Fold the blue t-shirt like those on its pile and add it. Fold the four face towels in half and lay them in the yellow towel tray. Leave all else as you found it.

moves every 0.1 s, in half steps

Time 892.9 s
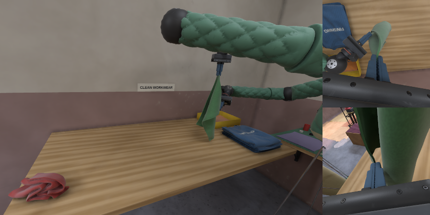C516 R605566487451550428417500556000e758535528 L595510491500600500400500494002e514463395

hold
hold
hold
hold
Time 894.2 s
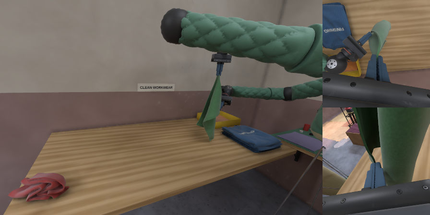C516 R605566487451550428417500556000e758535528 L595510491500600500400500494002e514463395

hold
hold
hold
hold
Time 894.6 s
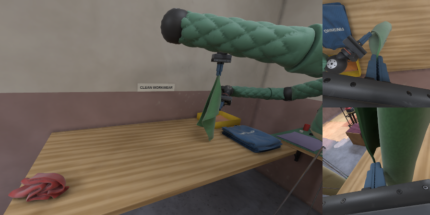C516 R605566487451550428417500556000e758535528 L595510491500600500400500494002e514463395

hold
hold
hold
hold
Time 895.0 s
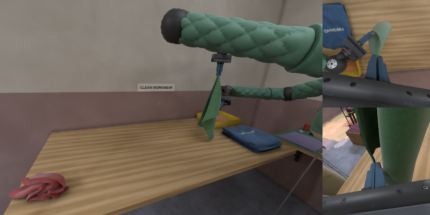C516 R605566487451550428417500556000e758535528 L595510491500600500400500494002e514463395

hold
hold
hold
hold
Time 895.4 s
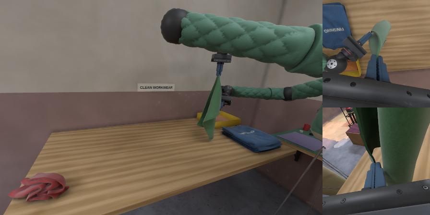C516 R605566487451550428417500556000e758535528 L595510491500600500400500494002e514463395

hold
hold
hold
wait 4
R510492503502504501506
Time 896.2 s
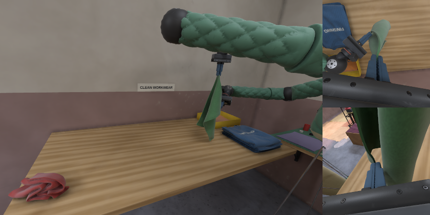C516 R605566487451550428417500556000e758535528 L595510491500600500400500494002e514463395

R518488509502506501510
R528482517500510500500
R532478521500514500505e539486503
R535476523502516501500
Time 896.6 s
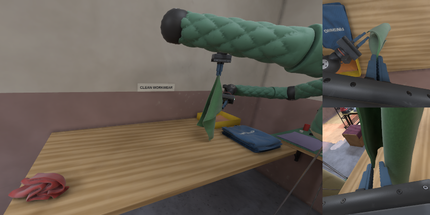C516 R610563491446550433422500563015e766533528 L595510491500600500400500494002e514463395

R535476523500516500506
R534478522500516500500
R532480521500516500503
R528482517500512500500
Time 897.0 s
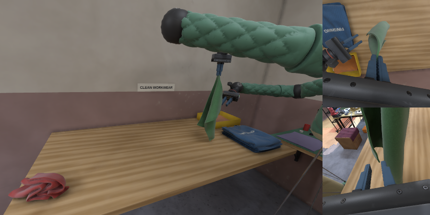C516 R617558496438550440431500572024e777529528 L595509491500600500400500494002e514463395

R520486513499508502500
R511492506499504502500e506498499
R506496499e496498502
Re493504499 Le504498511
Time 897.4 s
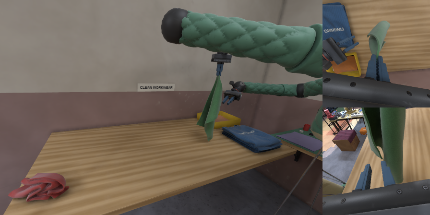C516 R619557498435550442433500575024e781527528 L595509491500600500400500494002e514463395

hold
hold
hold
hold
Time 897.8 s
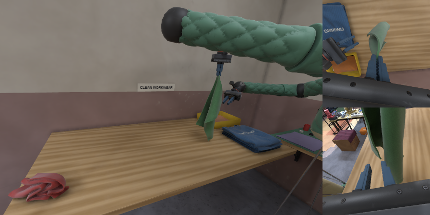C516 R619557498435550442433500575024e781527527 L595509491500600500400500494002e514462395

hold
hold
hold
hold
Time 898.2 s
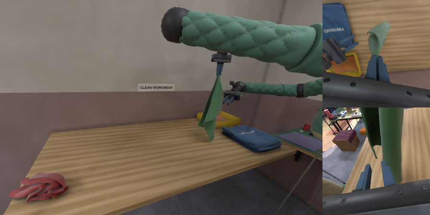C516 R619557498435550442433500575024e781527527 L595509491500600500400500494002e514462395

hold
hold
hold
hold
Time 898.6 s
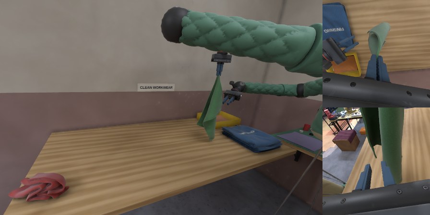C516 R619557498435550442433500575024e781527527 L595509491500600500400500494002e514462395

hold
hold
hold
hold
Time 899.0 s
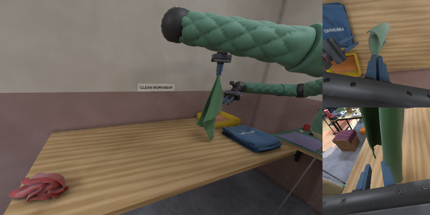C516 R619557498435550442433500575024e781527527 L595509491500600500400500494002e514462395

hold
hold
hold
hold
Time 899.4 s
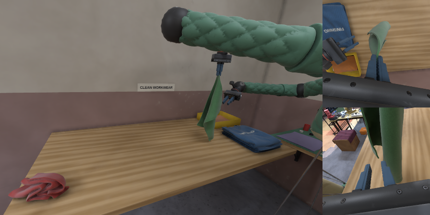C516 R619557498435550442433500575024e781527527 L595509491500600500400500494002e514462395

hold
hold
hold
hold
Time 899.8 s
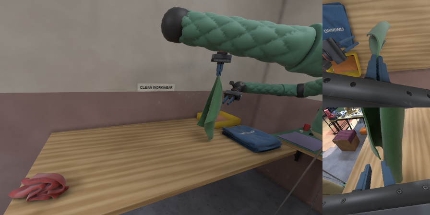C516 R619557498435550442433500575024e781527527 L595509491500600500400500494002e514462395

hold
hold
hold
hold
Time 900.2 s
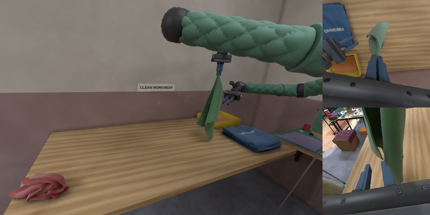C516 R619557498435550442433500575024e781527527 L595509491500600500400500494002e514462395

hold
hold
hold
hold
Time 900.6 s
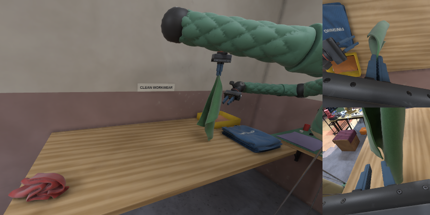C516 R619557498435550442433500575024e781527527 L595509491500600500400500494002e514462395

hold
hold
hold
hold
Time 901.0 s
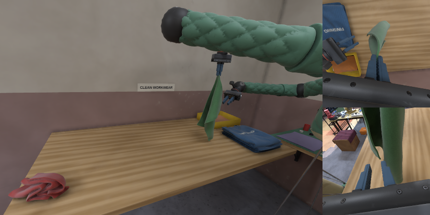C516 R619557498435550442433500575024e781527527 L595509491500600500400500494002e514462395

hold
hold
hold
hold
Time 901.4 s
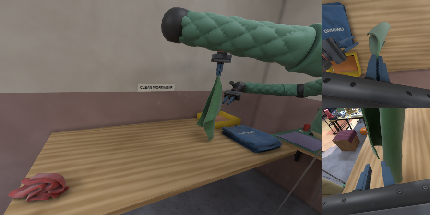C516 R619557498435550442433500575024e781527527 L595509491500600500400500494002e514462395

hold
hold
hold
hold
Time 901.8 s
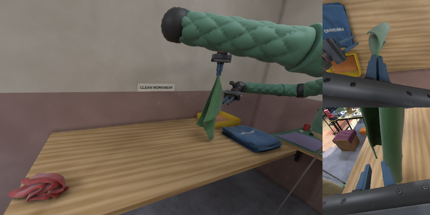C516 R619557498435550442433500575024e781527527 L595509491500600500400500494002e514462395

hold
hold
hold
hold
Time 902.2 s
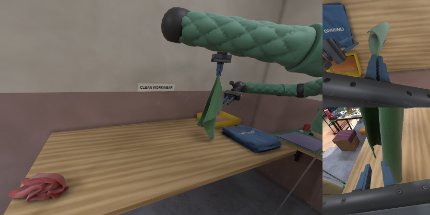C516 R619557498435550442433500575024e781527527 L595509491500600500400500494002e514462395

hold
R497500498501492498500
R491502495501484498500
R485504490501476498500
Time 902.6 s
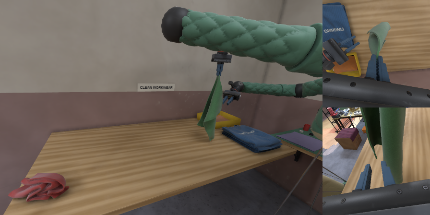C516 R618557497439550439429500570024e778528528 L595509491500600500400500494002e514462395

R480508489500472500500
R477510487500474500500
R480510487500482500500 L504496498
R483510486500490500500
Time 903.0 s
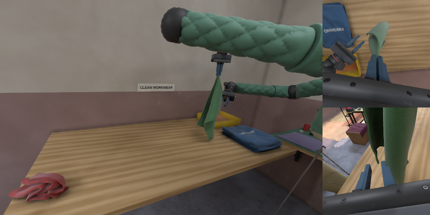C516 R613560495451550429418500557024e767532529 L595510491500600500400500494002e514462395

R484512485e464510500
R485512483e472508500
R486510479
R487512474
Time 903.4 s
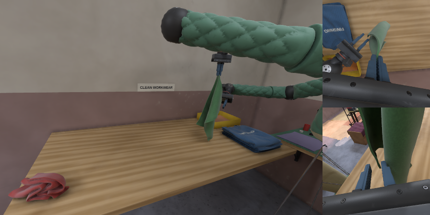C516 R609563492453550428416500555024e762533529 L596509491500600500400500494002e514463395

R490512474
R495512478
R498508483
hold
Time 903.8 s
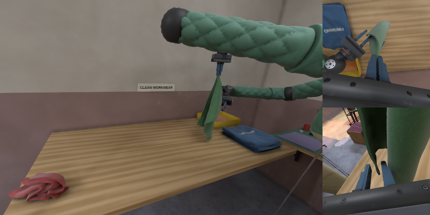C516 R607566487453551428417500555024e760535528 L595509491500600500400500494002e514463395

hold
R502496497
hold
hold
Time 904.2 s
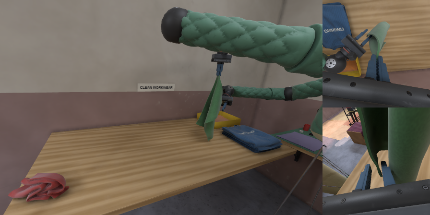C516 R607566487452550428417500555024e759535528 L595509491500600500400500494002e514463395

hold
hold
hold
hold
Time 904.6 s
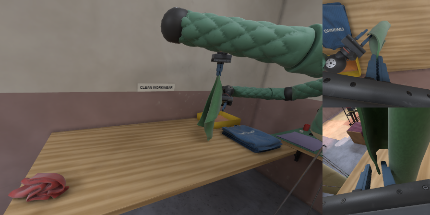C516 R607566487453550428417500555024e759535528 L595509491500600500400500494002e514463395

hold
hold
hold
hold
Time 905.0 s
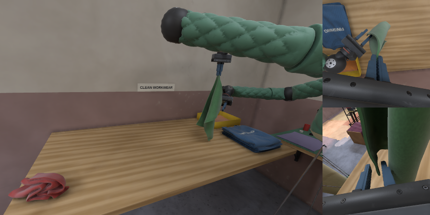C516 R607566487452550428417500555024e759535528 L595509491500600500400500494002e514463395

hold
hold
hold
hold
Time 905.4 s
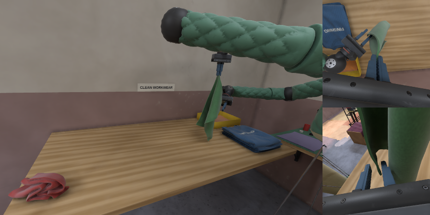C516 R607566487452550428417500555024e759535528 L595509491500600500400500494002e514463395

hold
hold
hold
hold
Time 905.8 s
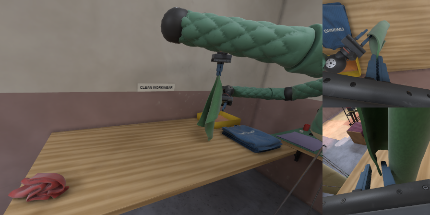C516 R607566487453550428417500555024e759535528 L595509491500600500400500494002e514463395

hold
hold
R503496500500500500493
hold
hold
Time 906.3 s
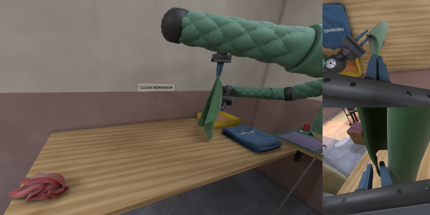C516 R607566487453550428417500555017e759535528 L595509491500600500400500494002e514463395

R504498498500500500493
hold
R503498500500500500497
hold
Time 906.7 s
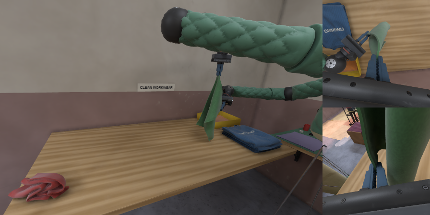C516 R607566487453550428417501555005e759535528 L595509491500600500400500494002e514463395

R502496497502500501497
hold
hold
R503498500
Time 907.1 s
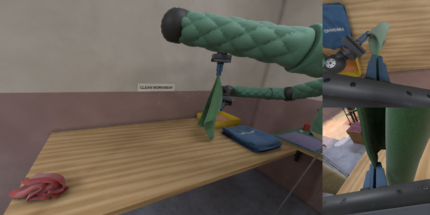C516 R607566487452551428417500555003e759535528 L595509491500600500400500494002e514463395

hold
hold
hold
hold
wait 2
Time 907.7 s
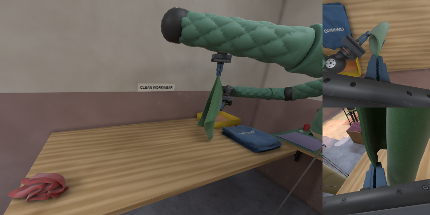C516 R607566487452551428417500555003e759535528 L595509491500600500400500494002e514463395

hold
R506490502501502498500 L501496498498496499500
R511484506504504498500 L500496500497490498500
R515478510505506497500e508474509 L497496500495482496500
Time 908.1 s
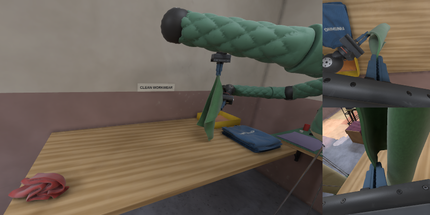C516 R608564488452553430418500557003e761534528 L595509492502600498401502488002e514463395

R519474515507508495500 L496498502495476496500
R519470518509508495500 L496498502497474495500
R519470515509508495500 L494496501495474493500
R519472515511508493500 L493496502494474495500e501502506
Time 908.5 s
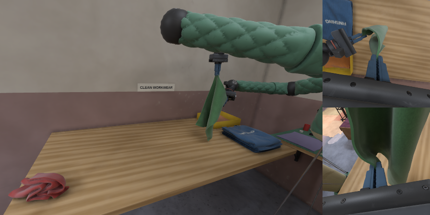C516 R611558492450559437421500562003e765525531 L593509492507600495405505469002e514464394

R519472515509508492500 L493498502495474496500
R518472517509508492500 L494498501495474496500
R518472517509508492500 L493496502495474496500
R516470518509508492500 L493496502495474496500
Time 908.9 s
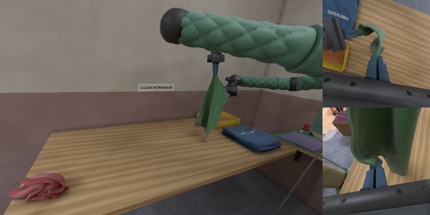C516 R615553495450566444425500567003e768516533 L591510493511599493413506450002e513464393

R516472515509508492500e504460508 L493498502495474496500
R514472514509508492500 L493498502495474496500
R513470516509508492500 L493496502497474498500
R513472516509508492500 L493498502497474498500e500502503
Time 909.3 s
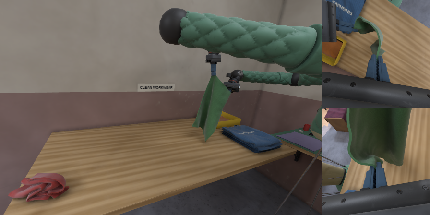C516 R617547499452573452430500571003e770506535 L588510494515599493425506434002e513464391

R513472516509508492500 L493498502498474496500
R513472516509508492500 L493498502497474495500
R513474516507508491500 L493498502495474496500
R512472514507508491500 L493498502497474498500
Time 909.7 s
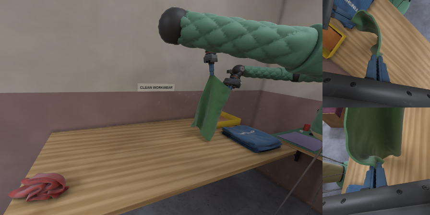C516 R619542503454579459434501575003e771498535 L586510495519598493440506420002e512465389

R512472514507508491500 L493498502497474498500
R510472516509508492500e489464504 L493498502497474498500e499504502
R509474515510508490500 L490498503498474496500
R509474515509508489500 L490498503498474496500
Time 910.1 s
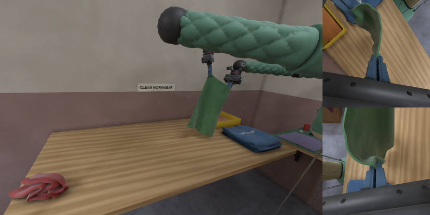C516 R621537506458585467438500579003e770490536 L583511496523597496457506410002e511465386

R509472515509508489500 L490500503498472496500
R508474516509508489500 L492500504498474496500e500502503
R508474516510510487500 L492500504498474496500
R509474515510508487500 L493500502498474496500
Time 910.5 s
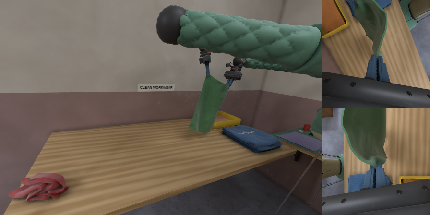C516 R622531510464590476444500583003e768481536 L581511497527596499477506403002e511465384

R509474515510508487500 L492502501498474496500
R508474516510508487500 L490500503501474496500
R506474515508508486500 L490500503501474496500
R505472517510508485500 L490502503499474494500
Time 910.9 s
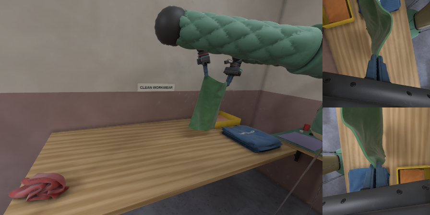C516 R623526514473595484449500586003e765473536 L578512497530595504497506400002e510467380

R505476517511508486500e468462498 L489502504501474493500e500504497
R505476517511508486500 L489502504502474494500
R505474517511508486500 L490500503502474494500
R505474517511508486500 L492502504501474493500
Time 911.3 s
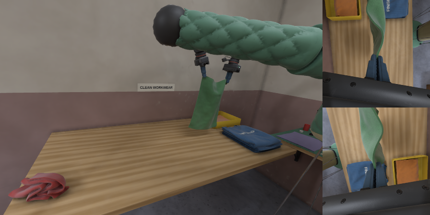C516 R623521518483598493453498588003e760464535 L575514499534594511517506402002e509468375

R505474517512510484500 L489502504501472493500
R505476517511510483500 L489502504503472492500
R502476514510508485500 L490502503503476492500
R501480511510506487500 L493502502502480494500
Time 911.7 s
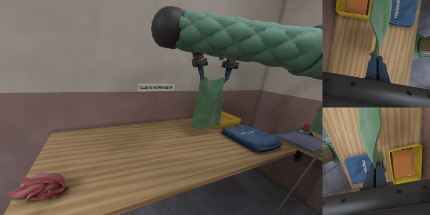C516 R623517522494600502459496591003e753456534 L572515500536591519536506407002e508470371

R504484508507504491500 L496500502501486496500
R503490505504502495500 L500498500500492497500
hold
hold
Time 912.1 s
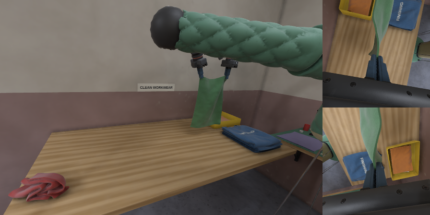C516 R623516523498600504460495591003e751453533 L571515500537591521541505409002e507471369

hold
hold
hold
R502496497
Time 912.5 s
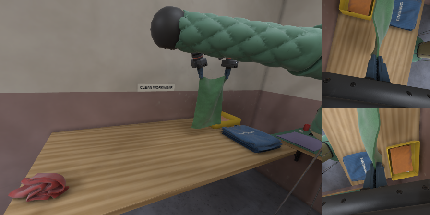C516 R623516523498600504460495591003e751453533 L571515500537591521540505409002e507471369

R504496495
hold
hold
hold
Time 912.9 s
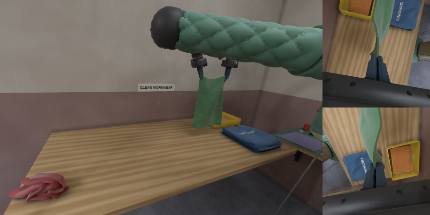C516 R623515523498600504460495591003e751453533 L571515500537591521540505409002e507471369

hold
hold
hold
hold
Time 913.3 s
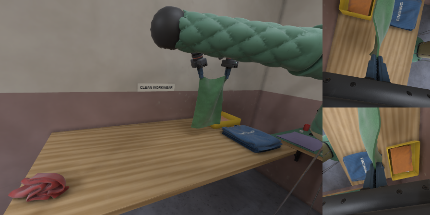C516 R623515523498600504460495591003e751453533 L571515500537591521540505409002e507471369

hold
hold
hold
hold
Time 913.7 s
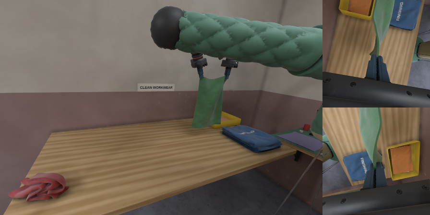C516 R623515523498600504460495591003e751453533 L571515500537591521540505409002e507471369

hold
hold
hold
hold
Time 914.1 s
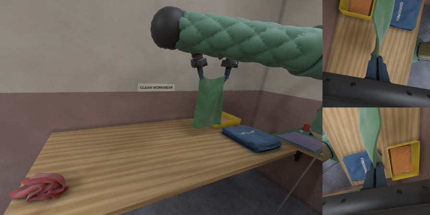C516 R623515523498600504460495591003e751453533 L571515500537591521540505409002e507471369

hold
hold
R511496506 L511496506e503498522
R519496515 L519496515e504496531
